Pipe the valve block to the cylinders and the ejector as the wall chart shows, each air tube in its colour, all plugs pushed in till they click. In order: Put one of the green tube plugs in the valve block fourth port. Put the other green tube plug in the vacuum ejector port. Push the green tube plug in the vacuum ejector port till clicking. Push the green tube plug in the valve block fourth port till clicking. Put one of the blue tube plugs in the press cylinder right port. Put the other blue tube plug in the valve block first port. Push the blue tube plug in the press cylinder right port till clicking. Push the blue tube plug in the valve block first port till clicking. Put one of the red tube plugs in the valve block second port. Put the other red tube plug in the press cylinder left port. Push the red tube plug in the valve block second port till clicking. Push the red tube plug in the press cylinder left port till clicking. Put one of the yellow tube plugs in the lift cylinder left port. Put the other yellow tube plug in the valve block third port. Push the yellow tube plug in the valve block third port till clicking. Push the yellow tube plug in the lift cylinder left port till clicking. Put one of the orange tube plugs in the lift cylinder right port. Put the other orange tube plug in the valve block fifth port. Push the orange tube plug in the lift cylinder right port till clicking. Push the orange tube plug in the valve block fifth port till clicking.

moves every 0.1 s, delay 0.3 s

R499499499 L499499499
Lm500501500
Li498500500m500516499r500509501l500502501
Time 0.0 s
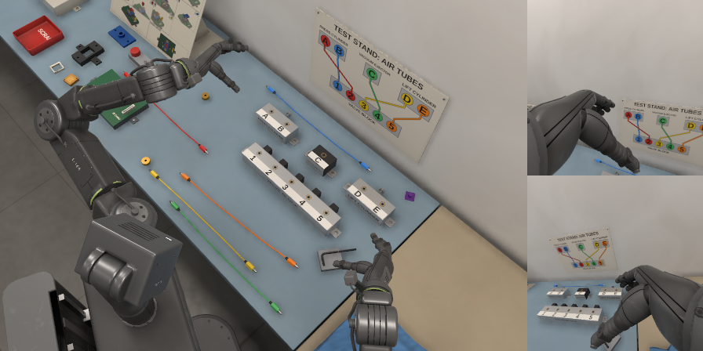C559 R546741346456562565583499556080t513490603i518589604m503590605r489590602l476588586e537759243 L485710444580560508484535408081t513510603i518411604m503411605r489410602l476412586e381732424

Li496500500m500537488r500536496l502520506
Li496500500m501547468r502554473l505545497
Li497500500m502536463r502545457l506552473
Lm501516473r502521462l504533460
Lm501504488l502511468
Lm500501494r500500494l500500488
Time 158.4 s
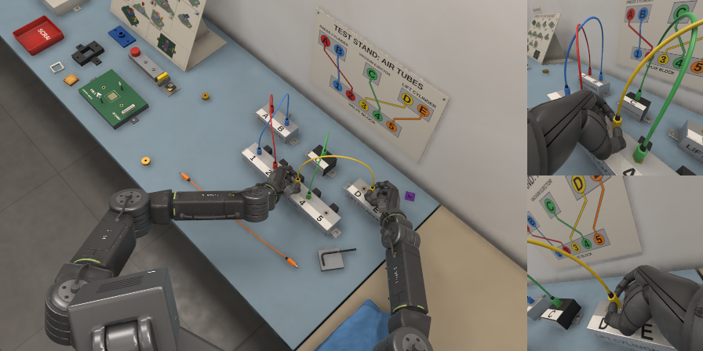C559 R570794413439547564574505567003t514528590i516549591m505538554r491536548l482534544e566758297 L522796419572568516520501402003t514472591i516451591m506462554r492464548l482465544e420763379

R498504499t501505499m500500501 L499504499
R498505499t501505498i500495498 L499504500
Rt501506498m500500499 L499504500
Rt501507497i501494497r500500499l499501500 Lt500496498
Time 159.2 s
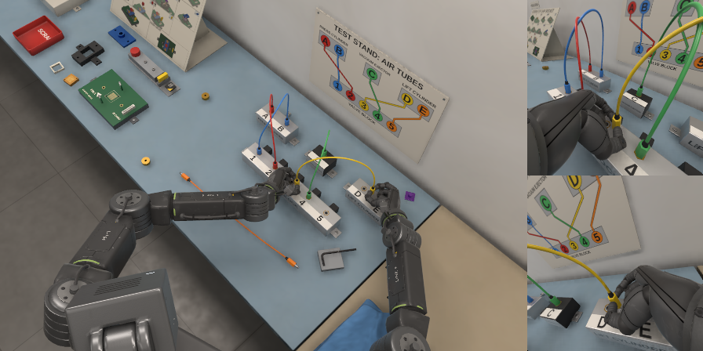C559 R570795413438547563574508567002t515529590i515549591m505538553r491536548l482535543e565758298 L521798419571569514520499402003t515472590i516451591m506462554r492464548l482465544e420763378

Rt501508496 L500501500t500492497i501508496
R497501499 L500499500
R497499499 L500497500
R497496499 L500495500
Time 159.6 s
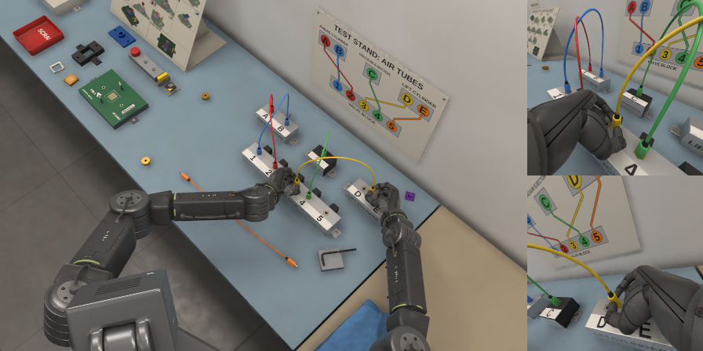C559 R570795413438547563574508567002t515529590i515549591m505538553r492536547l482535542e565758298 L521798419571569514520499402003t515472590i515451591m506462553r492464547l481465543e420763378

R497495499 L500493499t500493497i501507496
R498495499 L499494499t501496499i501504498
Rt500507497i501493497 Lt501497499i501503498
R498497498t500504498i501496498 Lm500500501r500501501l501500501
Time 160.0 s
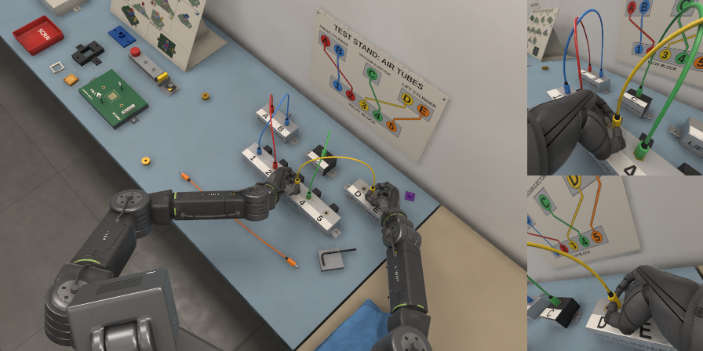C559 R570795413438547562574508567002t515529590i515549591m505538553r492536547l482535543e566758298 L522797419571569513520499402003t514472590i515451591m506462553r492464547l481465543e420763379

Rt500503498
Rm500500501r500500501l501499501
hold
R498499499500500501500i500497499 L499500499500500501500
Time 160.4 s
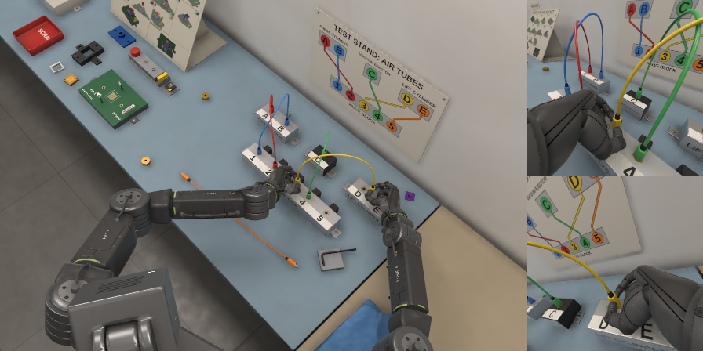C559 R570794413437546563574508567002t514529590i515549591m505538553r491536547l481535543e566757297 L522796419571569514520499402003t514472590i516451591m506462554r492464548l482465543e420763379

R498500499502500502500 L500502499499500502500
R498501499503500503500 L500503500498500503500
R499503499503500503500 L500504500
R499504499i501496498m500500501 L499505500e504497501
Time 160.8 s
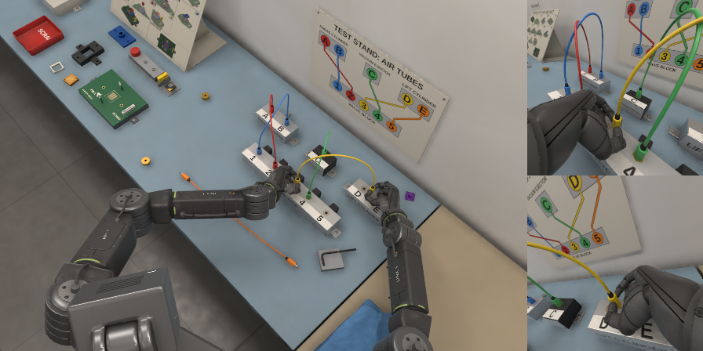C559 R570794413437546563573509567002t514528590i515549591m505538554r492536548l482534544e566757297 L522796419571569513520499402003t514472590i516451591m506462554r492464548l482465544e420763379

R498505499t501505498i501495498 L499505500500500501500
R498506499t501506497i501495497m500500499r500500499 L499505500
R498506499t501507497i501494497l499501500
Rt501508497i501493497 Li500504499
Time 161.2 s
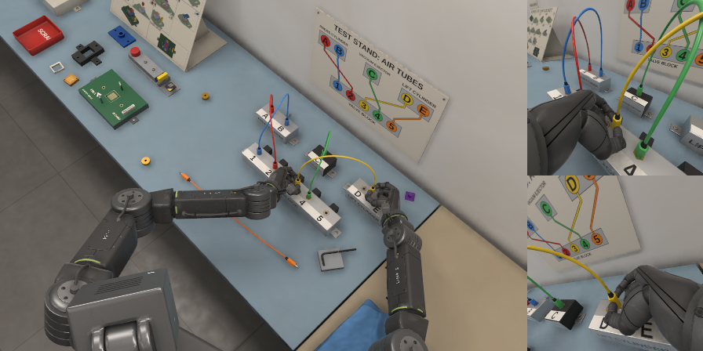C559 R570795413436543564573509568002t514528590i515549591m505537555r492536548l483534543e565760297 L522798419569571512520498402003t514472590i516451591m506462554r492464548l482465544e421762379

Rt501509496i502493496 Lt499495498i500505498
Lt500494498m500500499r499500499
Ri501492496m500500499 Lt500494497i501506497l500500499
Lt500493497i501507497r500499499
